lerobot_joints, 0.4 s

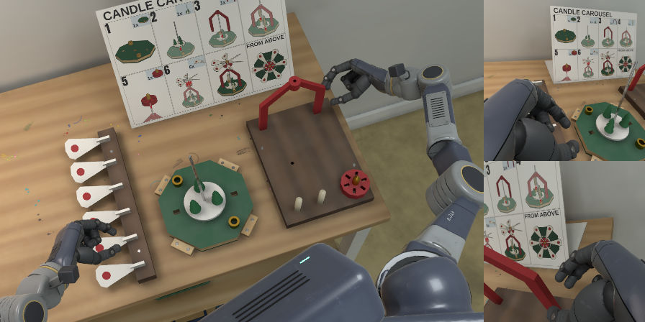R joints 46 66 -75 20 134 -67 -33, 636 -355 70, 0 81 -59, 100 0 0, 30, tips 15 24 125, 24 69 126, 6 69 125, -10 40 66, -22 39 60. L joints 103 60 -96 120 91 -47 20, 407 202 182, 6 -71 -70, -100 1 -9, 8, tips 15 -31 124, 16 -63 125, 6 -44 75, -10 -40 66, -21 -39 60. Torso joints 647. Base. Camera -37 88 1307, 42 -14 -90, -32 -95 -1
{"right_j1.pos": 46.3, "right_j2.pos": 65.7, "right_j3.pos": -75.2, "right_j4.pos": 19.7, "right_j5.pos": 134.5, "right_j6.pos": -67.0, "right_j7.pos": -33.0, "right_grip.pos": 32, "right_thumb_x.pos": 15.3, "right_thumb_y.pos": 24.0, "right_thumb_z.pos": 124.6, "right_index_x.pos": 23.9, "right_index_y.pos": 69.5, "right_index_z.pos": 125.5, "right_middle_x.pos": 6.4, "right_middle_y.pos": 69.3, "right_middle_z.pos": 125.5, "right_ring_x.pos": -10.0, "right_ring_y.pos": 40.5, "right_ring_z.pos": 66.1, "right_little_x.pos": -21.5, "right_little_y.pos": 39.2, "right_little_z.pos": 59.9, "left_j1.pos": 102.6, "left_j2.pos": 59.6, "left_j3.pos": -95.9, "left_j4.pos": 120.0, "left_j5.pos": 90.5, "left_j6.pos": -47.2, "left_j7.pos": 20.3, "left_grip.pos": 8, "left_thumb_x.pos": 14.7, "left_thumb_y.pos": -30.7, "left_thumb_z.pos": 124.5, "left_index_x.pos": 15.5, "left_index_y.pos": -63.0, "left_index_z.pos": 125.3, "left_middle_x.pos": 6.2, "left_middle_y.pos": -43.8, "left_middle_z.pos": 74.5, "left_ring_x.pos": -9.8, "left_ring_y.pos": -40.3, "left_ring_z.pos": 66.0, "left_little_x.pos": -21.5, "left_little_y.pos": -39.1, "left_little_z.pos": 59.5, "t1.pos": 646.9, "forward.pos": 0.0, "left.pos": 0.0, "turn_left.pos": 0.0}

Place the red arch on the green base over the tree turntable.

{"right_j1.pos": 47.9, "right_j2.pos": 63.7, "right_j3.pos": -79.2, "right_j4.pos": 25.8, "right_j5.pos": 136.4, "right_j6.pos": -62.0, "right_j7.pos": -31.7, "right_grip.pos": 31, "right_thumb_x.pos": 15.4, "right_thumb_y.pos": 24.0, "right_thumb_z.pos": 124.7, "right_index_x.pos": 23.8, "right_index_y.pos": 68.8, "right_index_z.pos": 125.7, "right_middle_x.pos": 6.4, "right_middle_y.pos": 69.4, "right_middle_z.pos": 125.5, "right_ring_x.pos": -10.1, "right_ring_y.pos": 40.8, "right_ring_z.pos": 66.2, "right_little_x.pos": -21.0, "right_little_y.pos": 38.7, "right_little_z.pos": 59.1, "left_j1.pos": 102.5, "left_j2.pos": 59.7, "left_j3.pos": -95.8, "left_j4.pos": 120.0, "left_j5.pos": 90.6, "left_j6.pos": -47.3, "left_j7.pos": 20.5, "left_grip.pos": 8, "left_thumb_x.pos": 14.7, "left_thumb_y.pos": -30.6, "left_thumb_z.pos": 124.5, "left_index_x.pos": 14.5, "left_index_y.pos": -63.2, "left_index_z.pos": 125.9, "left_middle_x.pos": 6.1, "left_middle_y.pos": -43.7, "left_middle_z.pos": 74.7, "left_ring_x.pos": -9.7, "left_ring_y.pos": -40.3, "left_ring_z.pos": 65.8, "left_little_x.pos": -21.3, "left_little_y.pos": -39.1, "left_little_z.pos": 60.1, "t1.pos": 646.1, "forward.pos": 0.0, "left.pos": 0.0, "turn_left.pos": 0.0}
